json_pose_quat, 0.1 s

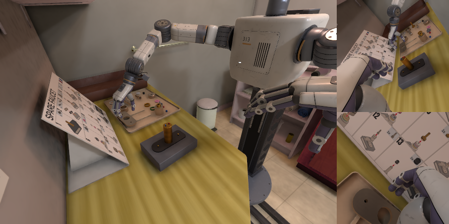R 652 -268 916, 0 0 -100, 96 27 0, 61, tips 15 9 124, 24 85 126, 6 85 125, -10 40 66, -22 39 59. L 480 310 1118, 8 -30 -95, -24 92 -31, 96, tips 15 12 123, 21 -106 124, 4 -106 125, -13 -107 122, -28 -104 102. Base. Camera 781 407 1314, -40 -74 -54, -86 51 -6
{"right": {"position": [0.652, -0.268, 0.916], "rotation": [0.003, -0.606, -0.795, -0.001], "gripper": 0.061, "thumb": [0.015, 0.009, 0.124], "index": [0.024, 0.085, 0.126], "middle": [0.006, 0.085, 0.125], "ring": [-0.010, 0.040, 0.066], "little": [-0.022, 0.039, 0.059]}, "left": {"position": [0.480, 0.310, 1.118], "rotation": [0.022, -0.128, 0.979, -0.157], "gripper": 0.096, "thumb": [0.015, 0.012, 0.123], "index": [0.021, -0.106, 0.124], "middle": [0.004, -0.106, 0.125], "ring": [-0.013, -0.107, 0.122], "little": [-0.028, -0.104, 0.102]}, "base": [0.000, 0.000, 0.000]}

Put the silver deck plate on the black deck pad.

{"right": {"position": [0.656, -0.284, 0.899], "rotation": [-0.001, -0.637, -0.771, -0.001], "thumb": [0.015, 0.008, 0.125], "middle": [0.006, 0.086, 0.125], "ring": [-0.010, 0.041, 0.066], "little": [-0.021, 0.039, 0.059]}, "left": {"position": [0.480, 0.310, 1.117]}}
